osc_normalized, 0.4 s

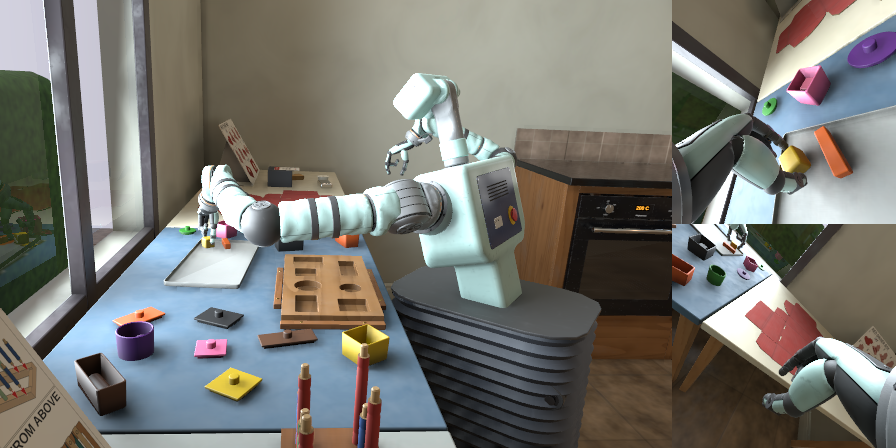R 480 -343 972, 0 0 -100, 86 50 0, 18, tips 13 18 104, 12 61 105, 6 36 62. L 680 315 830, -1 0 -100, -96 29 1, 23, tips 13 -15 105, 13 -64 105, 5 -36 62. Base. Camera -376 1189 1247, 56 -78 -26, -80 -59 5

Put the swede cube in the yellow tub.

[0.000, 0.000, 0.000, 0.000, 0.000, 0.000, 0.55, 0.000, 0.000, 0.000, 0.000, 0.000, 0.000, 0.000, 0.000, 0.000, 0.000, 0.000, 0.000, 0.000, 0.000, 0.000, 0.59, 0.000, -0.020, 0.000, 0.000, 0.030, 0.000, 0.000, 0.000, 0.000, 0.000, 0.000, 0.000]
